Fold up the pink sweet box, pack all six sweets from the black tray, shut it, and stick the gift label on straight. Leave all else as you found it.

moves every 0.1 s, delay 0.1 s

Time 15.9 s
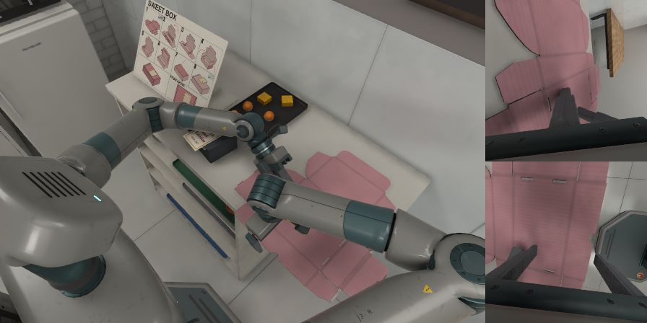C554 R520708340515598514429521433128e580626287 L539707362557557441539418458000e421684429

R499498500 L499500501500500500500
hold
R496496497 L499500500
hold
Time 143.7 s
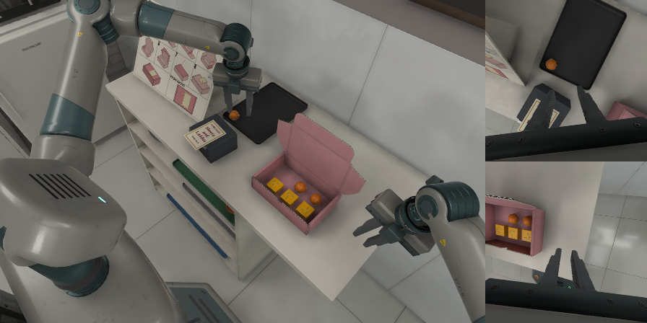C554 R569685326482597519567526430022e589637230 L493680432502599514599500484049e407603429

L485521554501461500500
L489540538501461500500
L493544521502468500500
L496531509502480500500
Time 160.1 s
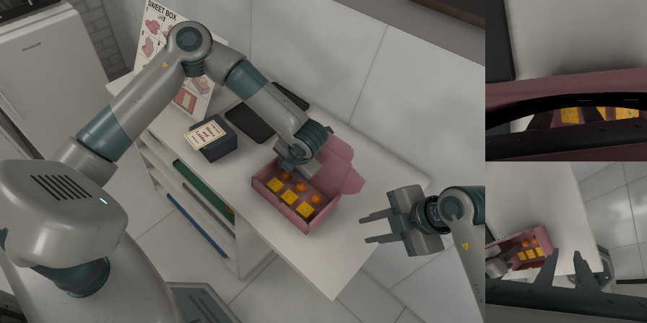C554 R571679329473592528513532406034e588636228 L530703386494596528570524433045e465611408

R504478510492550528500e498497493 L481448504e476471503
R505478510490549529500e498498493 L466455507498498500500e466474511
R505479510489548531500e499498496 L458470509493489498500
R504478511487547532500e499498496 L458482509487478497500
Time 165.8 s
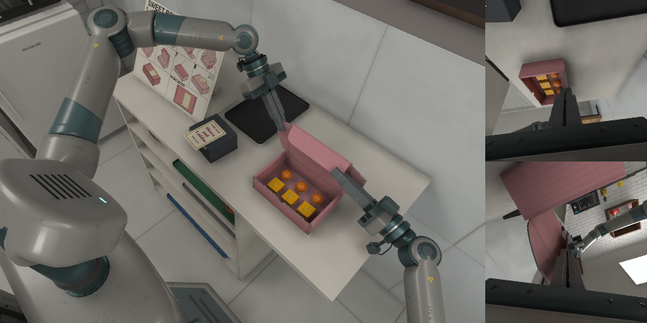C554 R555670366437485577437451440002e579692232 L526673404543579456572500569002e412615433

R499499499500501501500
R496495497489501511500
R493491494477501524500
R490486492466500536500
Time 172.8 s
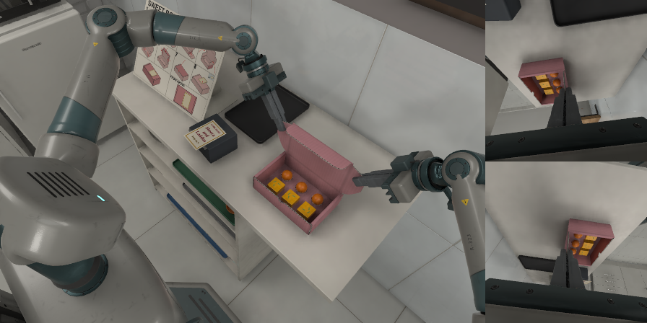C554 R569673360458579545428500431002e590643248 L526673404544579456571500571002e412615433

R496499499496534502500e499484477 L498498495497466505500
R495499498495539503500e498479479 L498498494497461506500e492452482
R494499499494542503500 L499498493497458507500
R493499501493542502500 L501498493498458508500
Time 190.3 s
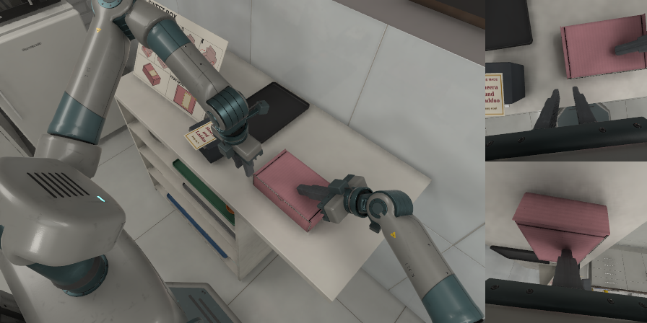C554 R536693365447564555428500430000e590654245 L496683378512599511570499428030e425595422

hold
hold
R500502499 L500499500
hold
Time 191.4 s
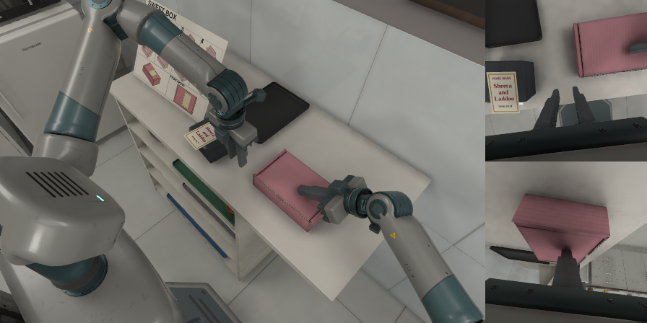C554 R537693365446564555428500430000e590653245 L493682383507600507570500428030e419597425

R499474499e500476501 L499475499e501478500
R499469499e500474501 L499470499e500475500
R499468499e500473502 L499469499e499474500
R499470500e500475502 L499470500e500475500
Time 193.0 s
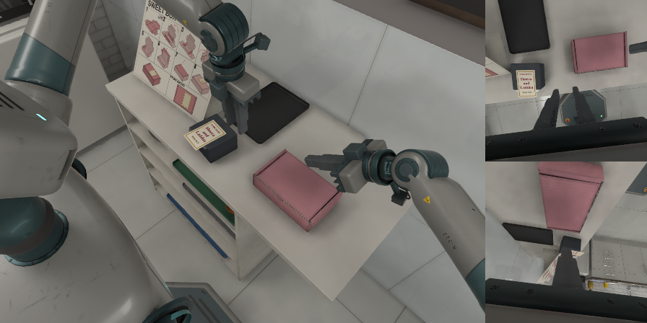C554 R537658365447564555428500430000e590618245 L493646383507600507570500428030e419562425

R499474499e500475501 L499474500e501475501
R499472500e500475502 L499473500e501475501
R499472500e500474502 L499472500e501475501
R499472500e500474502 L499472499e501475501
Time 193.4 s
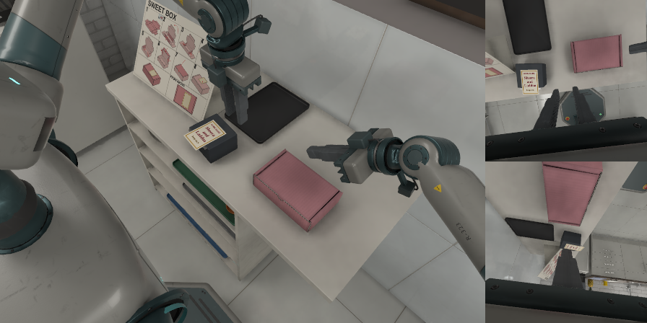C554 R536649365447564555428500430000e590610244 L493638383507600507570500428030e419553425

R499473499e500474501 L499473499e501475501
R499473499e500475501 L499474499e501475500
R499474499e500476501 L499475500e501476500
R499477500e500478502 L499477500e501478501
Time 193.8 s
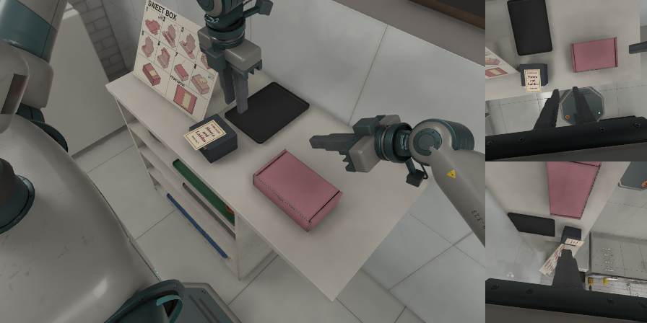C554 R537640365447564555428500430000e590600244 L493628382507600507570500428030e419544425

R499482500e500480502 L499481500e503480502
R499488500 L499487499e503487502
Le502494502
hold
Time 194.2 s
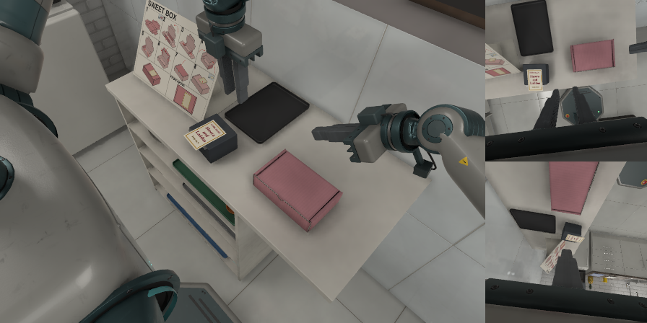C554 R537633365447564555428500430000e590593244 L493622383507600507570500428030e419537425

hold
hold
L498499499
R498498499 L497500498499499500500
L496502497498499500500
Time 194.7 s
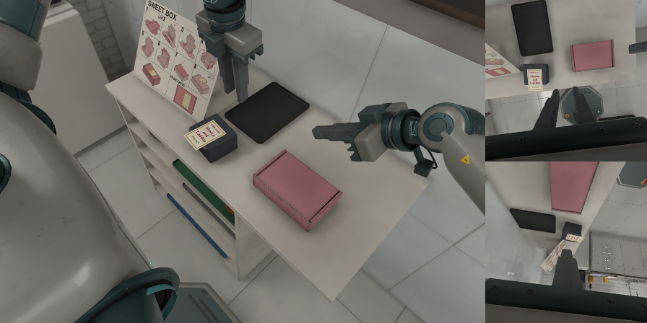C554 R537633365447564555428500430000e590592244 L493622382507600507570500428030e419536425

L495504495497498501500
L494506492495497502500
L492508489493495503500
L490510486492494504500e501517508
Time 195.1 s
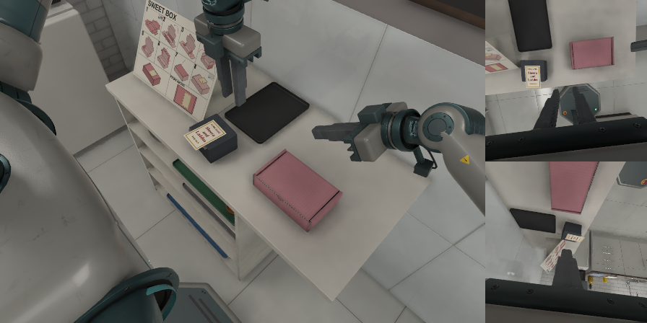C554 R537633365447564555428500430000e590592244 L491623381506600502572498431030e419538426

L488512484490492504500e500521509
L486513482489492505500e500524510
L485513480488490506500e498525511
L483513478486489507500e498528511
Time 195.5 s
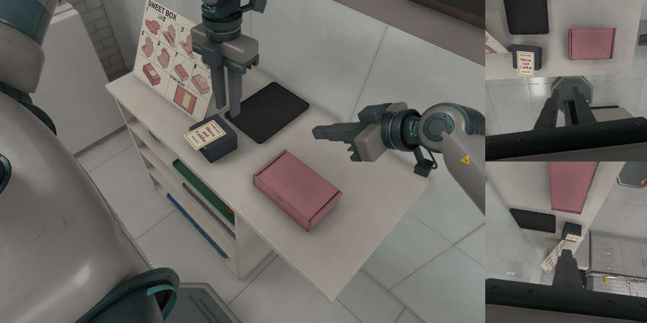C554 R537633365447564555428500430000e590592244 L488628375501600491578494438030e419543428

L482514475485488508500e497530511
L480513473484487510500e497532511
L479512471483486511500e495535511
L478510469482485512500e494538511
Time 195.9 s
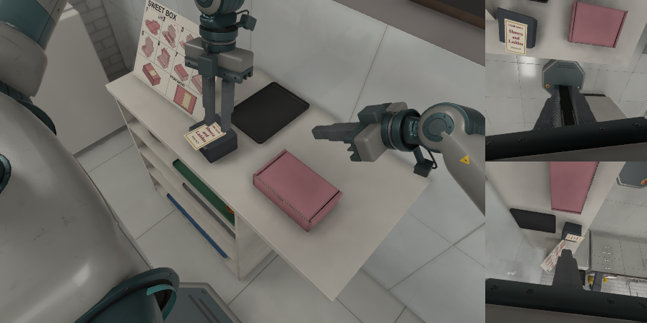C554 R537633365447564555428500430000e590592244 L481633366492595471588493453030e417555433

L477508468481485513500e491541511
L477506468481484515500e490541510
L476503467480483517500e488544509
L476500467480482519500e488545507
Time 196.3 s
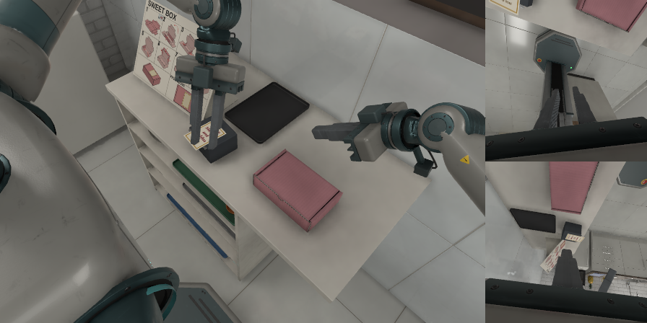C554 R536633365447564555428500430000e590592244 L474636356485586451595499469030e415565436

L476497467479482520500e484544506
L477495468479482522500e482545505
L478491470478482523500e481546502
L479488472478482525500e477547501
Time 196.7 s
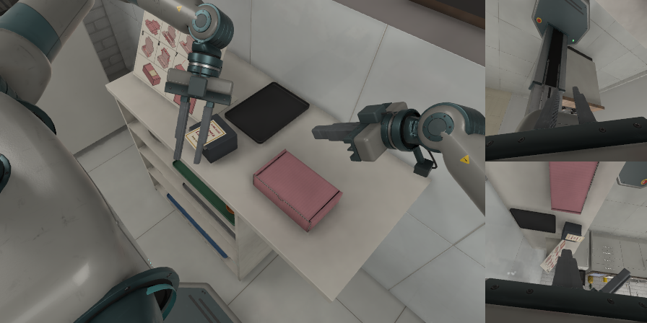C554 R536633365447564555428500430000e590592244 L466634344479564426597521490030e408584438

L480485475478483527500e477544499
L482482477477483529500e474544497
L484480480477484530500e473543495
L486478484477485531500e470544493
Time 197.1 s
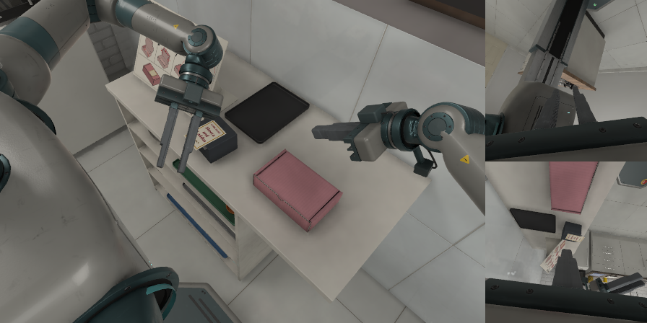C554 R536633365447564555428500430000e590592244 L460630337479539410588547499030e401595438

L488477488477486532500e468539492
L490477492477487533500e466538490
L492476496476488534500e465535488
L494476501476489535500e464533486
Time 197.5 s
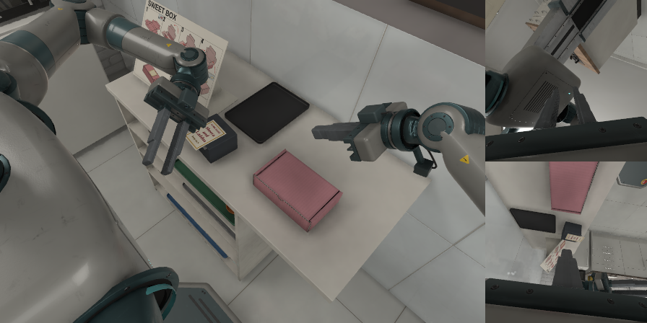C554 R536633365447564555428500430000e590592244 L456622333486506401565576496030e390608436

L496476505474491536500e464529485
L497475509473493536500e464526484
L498473513470495537500e464524483
L499471517467498538500e465522482
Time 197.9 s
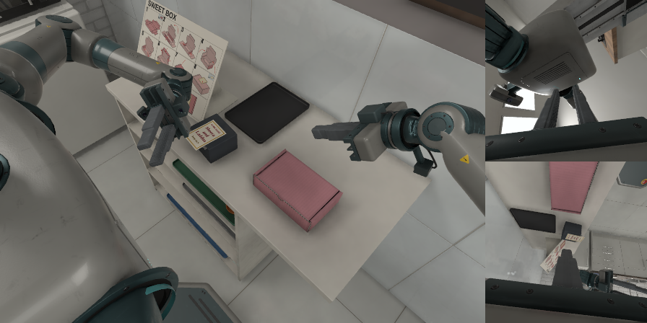C554 R536633365447564555428500430000e590592244 L455614335501473404529592475030e377618431

L500470523462500539500e466519482
L502471530459503538500e468517482
L505475536457504536500e471515482
L508480541456505533500e474513483
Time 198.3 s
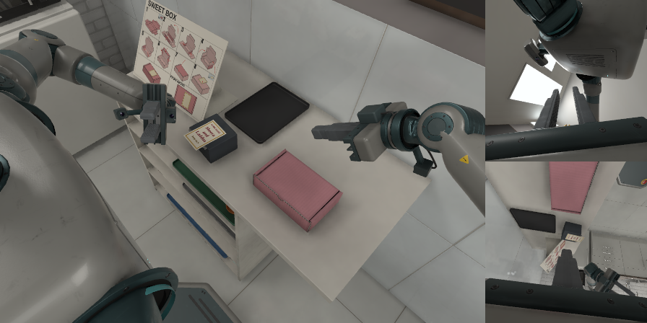C554 R536633365447564555428500430000e590592244 L456603346524436427484571432030e362626423

L510488545455505530500e477512484
L512496548456505528500e479510485
L512505550456504526500
L512514550457503524500
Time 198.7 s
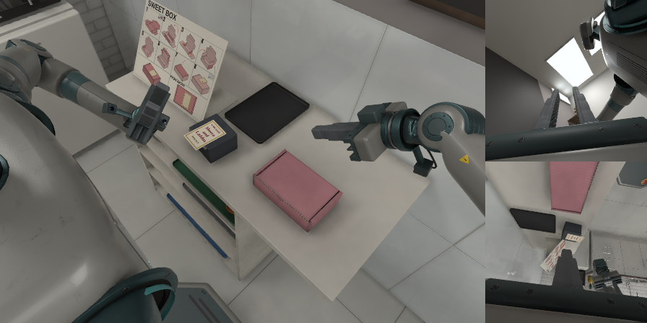C554 R536633365447564555428500430000e590592244 L459600360544420459464526411030e356628419

L510522549458502522500
L508530547459501521500
L506537544460501520500
L503543540461500518500e483504487
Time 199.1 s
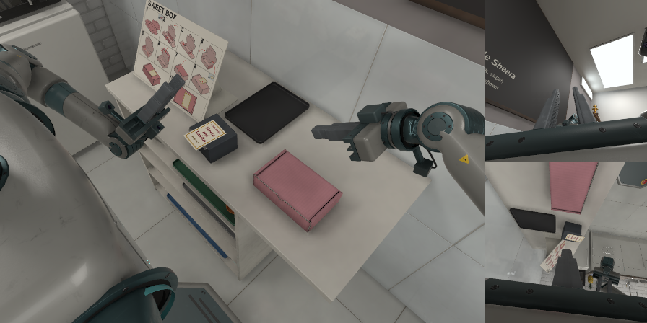C554 R536633365447564555428500430000e590592245 L463608377565424497461471413030e349629415

L500548536462499517500e483504486
L497551532464498516500
L494553527466497515500
L491554523468496514500
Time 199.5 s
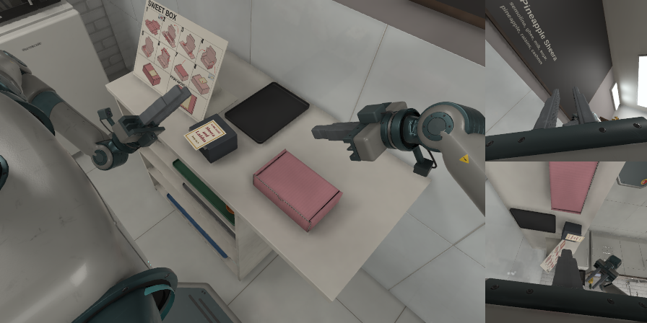C554 R536633365447564555428500430000e590592245 L463625389578444527472429435030e343630411

L488553518470496513500
L486552514472496513500
L484550510474495512500
L483547507476495511500
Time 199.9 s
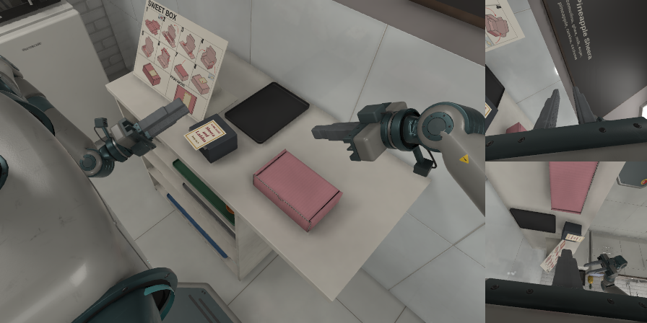C554 R536633365447564555428500430000e590592245 L459643396584470546487408464030e339629408

L483543504479495509500
L483539502481495508500
L484535500483495508500
L485530498485496507500e492499494
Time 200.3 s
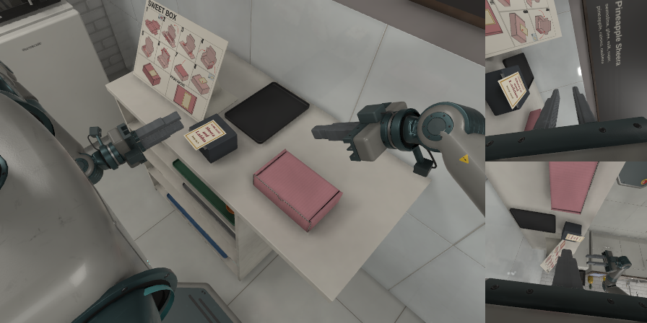C554 R536633365447564555428500430000e590592245 L453658398583492556499401487030e336629406

L486526498488497506500
L488521497490497505500
L490516497492498504500
L493511498494498503500
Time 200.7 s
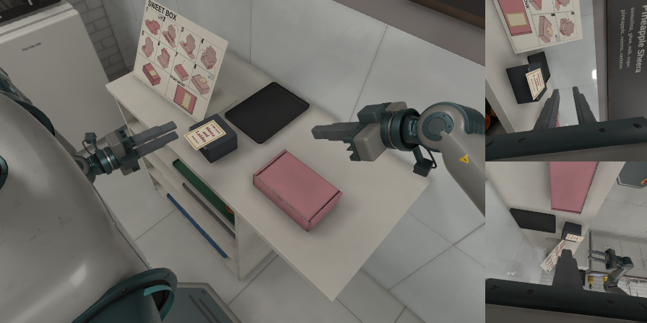C554 R536633365447564555428500430000e590593245 L449667397580506559506400502030e333628404

L495507498
hold
hold
hold
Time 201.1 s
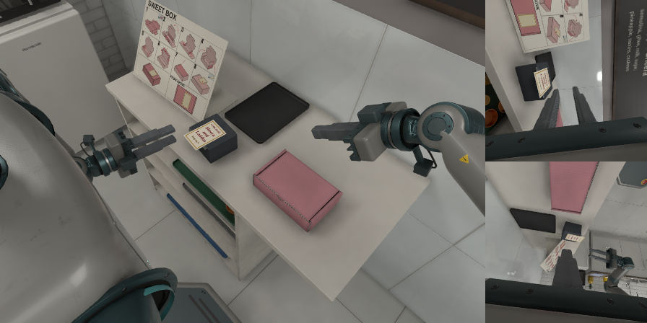C554 R536633365447564555428500430000e590593245 L447670397579510560508401506030e333628404

L500499499
hold
hold
L501498499
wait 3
L498518501
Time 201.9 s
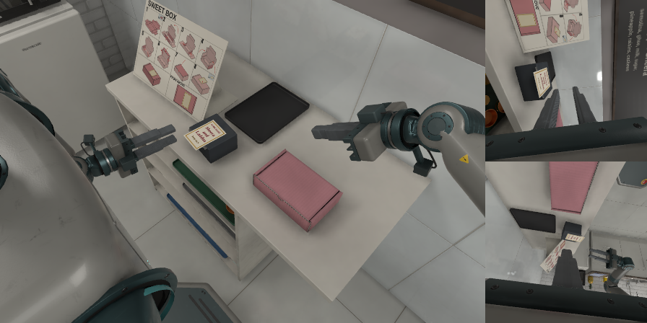C554 R536633365447564555428500430000e590592245 L448670397579510560508401506030e333628404

L498536504
L499550507
L503550510499500500500
L512540515
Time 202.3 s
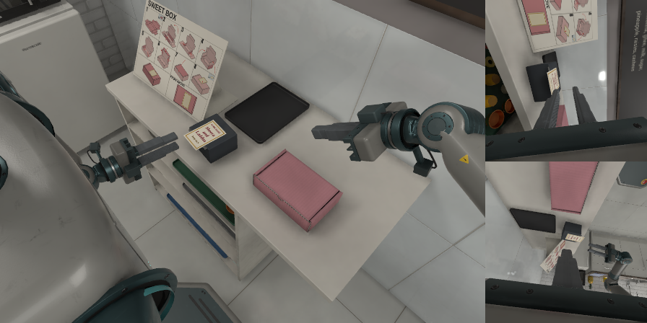C554 R536633365447564555428500430000e590593245 L448681399580510560508401506030e334632402

L520526519
L523513519
L521506516
L514502510
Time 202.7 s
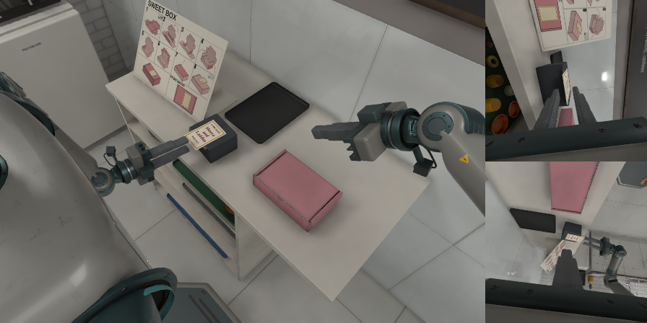C554 R536633365447564555428500430000e590592245 L455691406579510560508401507030e339639402

hold
hold
hold
hold
L499499499500500500470
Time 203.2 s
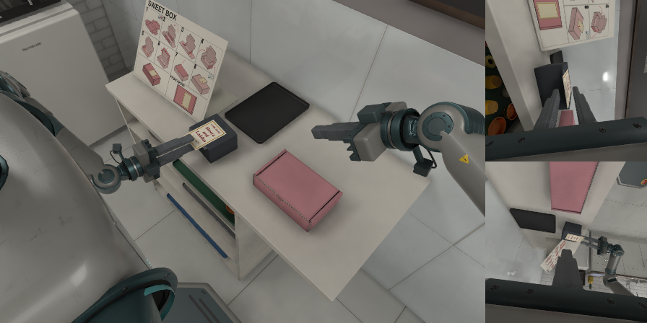C554 R536633365447564555428500430000e590592245 L457691407579511560508401507030e340639402

L499498499
hold
hold
L499500499
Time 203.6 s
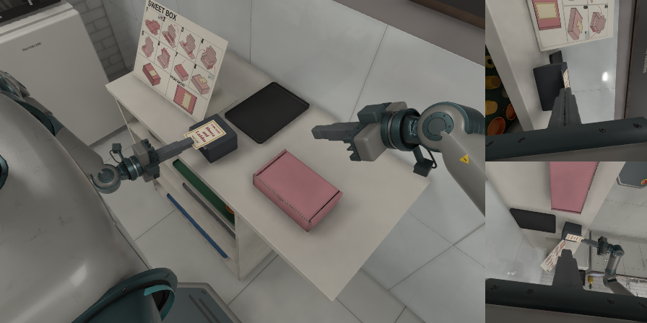C554 R536633365447564555428500430000e590592245 L457690407579510560508401507000e340639402

L499499499
L499496499
L499490499
L499477497
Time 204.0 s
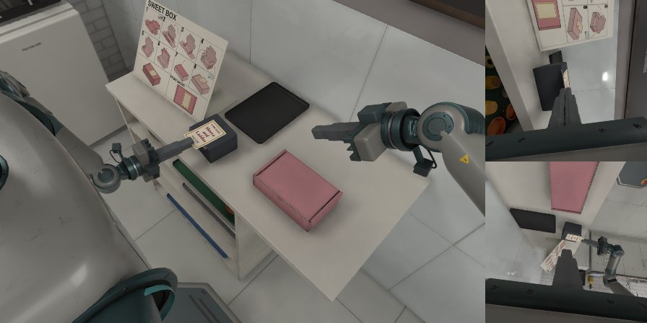C554 R536633365447564555428500430000e590593245 L457690407579511560508401507000e340639402

L499465496
L498455494e495479510
L499455494
L500467496
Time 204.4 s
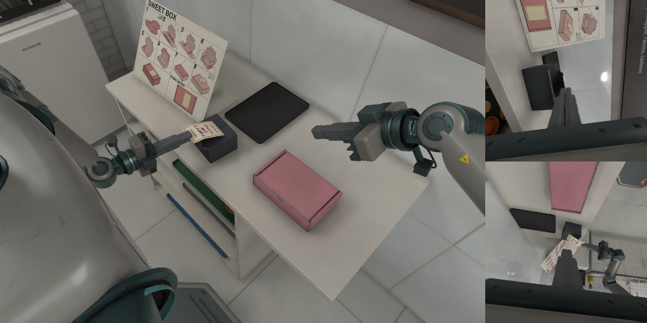C554 R536633365447564555428500430000e590592245 L456680406579511560509401507000e338634404

L500482498
hold
hold
hold
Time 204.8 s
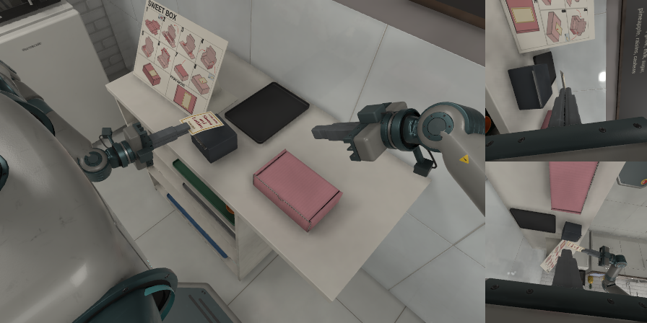C554 R536633365447564555428500430000e590593245 L456672405579511560509401507000e337630406

hold
hold
R503510501496500496500 L523500491501499500500
R507520503491500492500 L546500483501498500500
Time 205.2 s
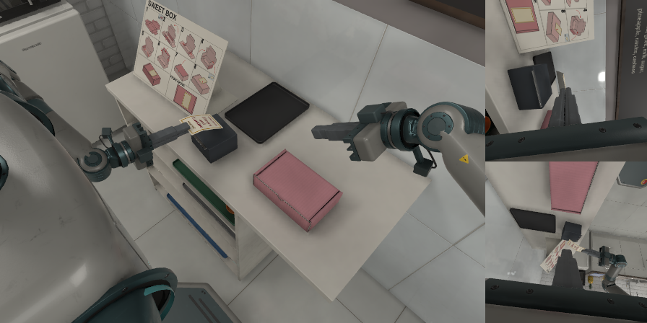C554 R536633365447564555428500430000e590593245 L456672405579511560508401507000e337630406

R510528505488500488500 L564500477500497500500
R512531505487501487500 L569499476500497500500e564568486
R512531504487501487500 L569499475500497500500e571563484
R511530503487501487500 L568498473500497500500
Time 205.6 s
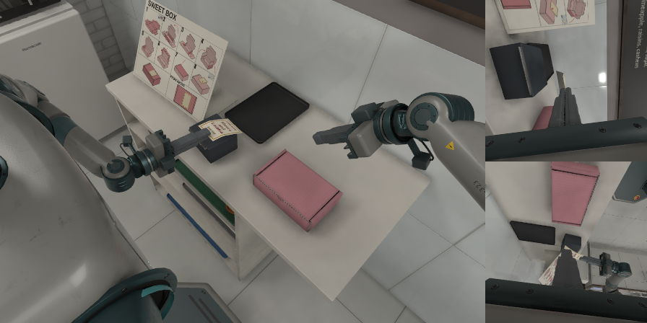C554 R539641367454576547428500430000e590590252 L474673399577510562508401507000e352650402

R511531503487500486500 L567499470
R511531504487500486500 L565500466499497500500
R511531505487500486500 L562502462e576541465
R510530505487501487500 L559504457500497501500e575536461
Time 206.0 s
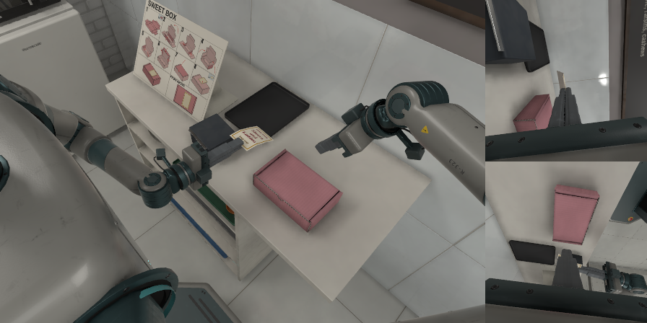C554 R543652368467588534428500430000e589586263 L498673390575510565507401507000e377669394

R510530505487501487500 L557504453500498501500e572530458
R509531504486500487500 L555505451500498500500e568525453
R507532505486500486500 L553509450500498500500e563520452
R504532505487500487500 L549514453e555514454
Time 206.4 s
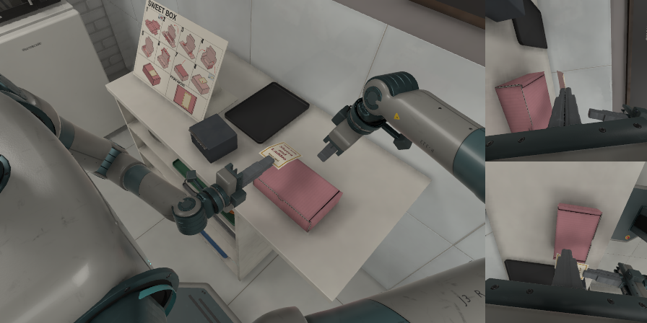C554 R547663370481596519428499431000e585585277 L518674375573511568508401507000e402681379

R501538507491500490500 L534525464e536509465
R498543508 L518533477499500500500e516506478
R494548508 L504537487e501504488
R491546509 L498534493
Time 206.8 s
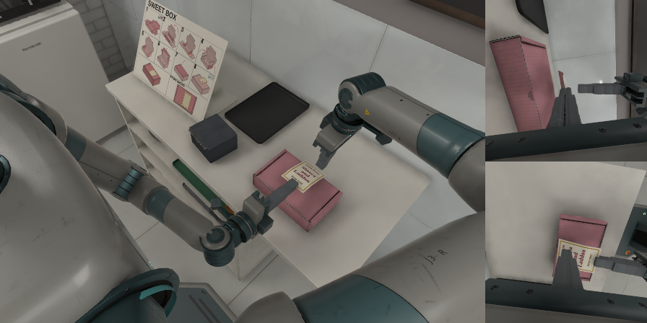C554 R548676372492599507428499431000e580587290 L532682362571510569508401507000e416685365

R492533506 L497523496
hold
hold
hold
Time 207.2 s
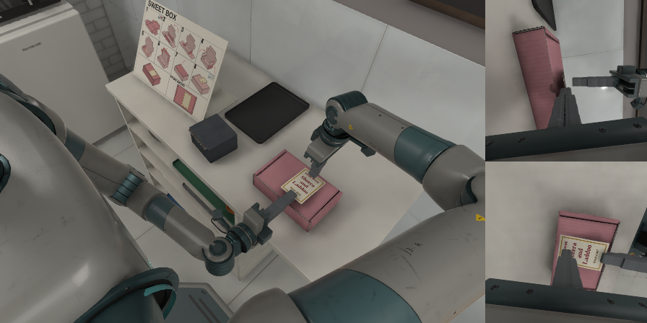C554 R546689375493599507428500431000e578595294 L531691360572511569507401508000e414686363

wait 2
R499499500
hold
L498499501
hold
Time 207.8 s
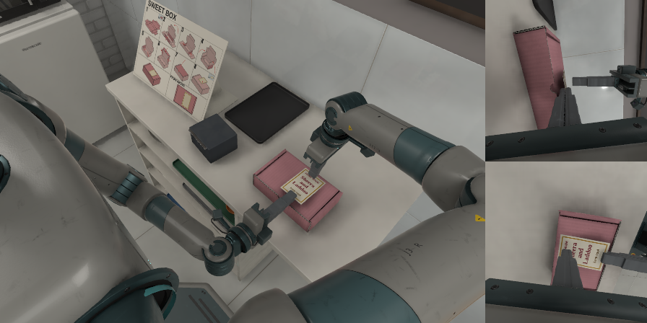C554 R546689375493599507428500431000e578595294 L531691360572511569508401508000e414686363

hold
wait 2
R499503499 L499499498
R499507500 L499499497
R499510500
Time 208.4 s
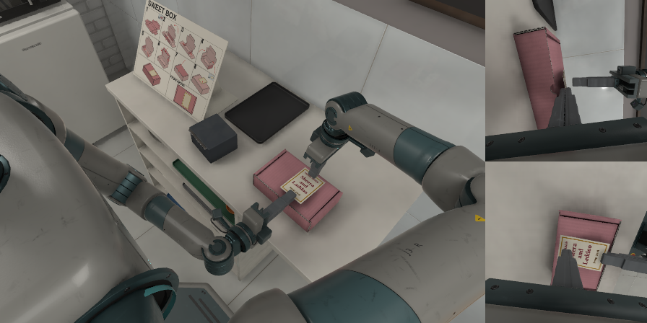C554 R546689375493599507428500431000e578595294 L531691360572511569508401508000e414686363

R499511500
R499511499
R500510499
R500506499
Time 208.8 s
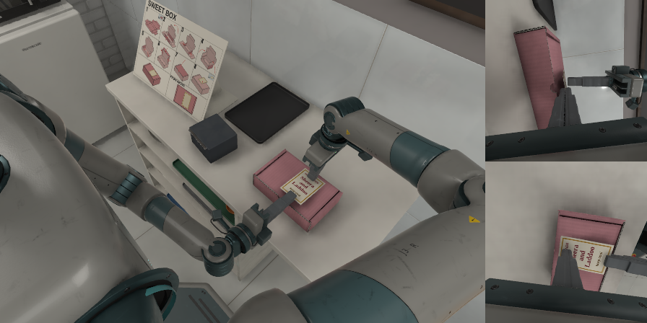C554 R546693375493599507428500431000e577598294 L531691360572511569508401508000e414686363

hold
R499501499
hold
hold
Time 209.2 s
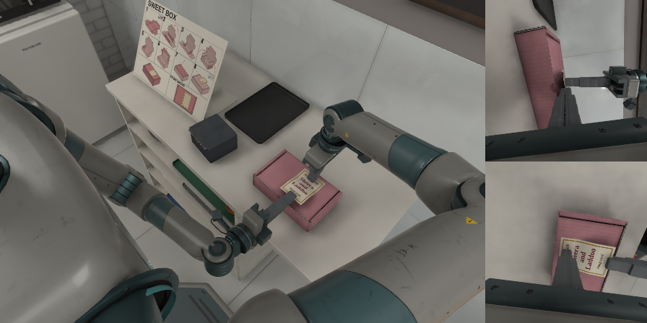C554 R546694375493599507428500431000e577599294 L531691360572511569508401508000e414686363

L499498499500500500514
L498496499500500500512
L494496495
R498499499 L488496489
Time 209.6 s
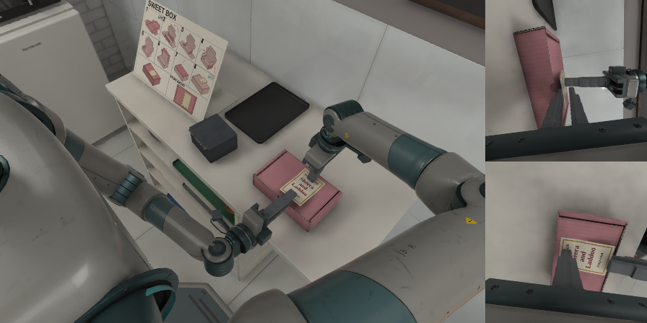C554 R546694375493599507428500431000e577599294 L531691360572511569508401508014e414686363

R495494496e501495499 L481496482
R491488492e503492496 L476494481
R484488485e504492494 L469487493
R479494481e504495493 L464481509e474497517
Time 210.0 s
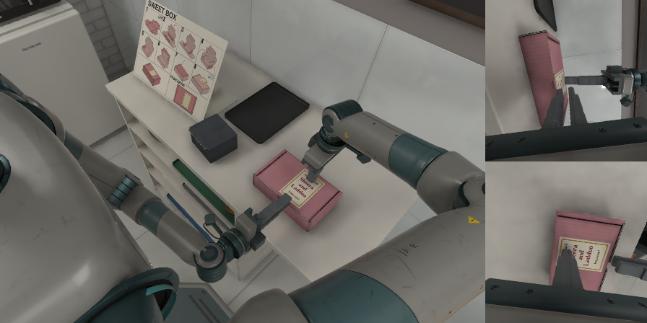C554 R545693374493599507428500431000e578597294 L526690355572511569508401508012e411687361

R481505483 L463477524e470493528
R487512489 L465477533e470490534
R494511494 L468477538e470487536
R497505497 L471479538e471485535
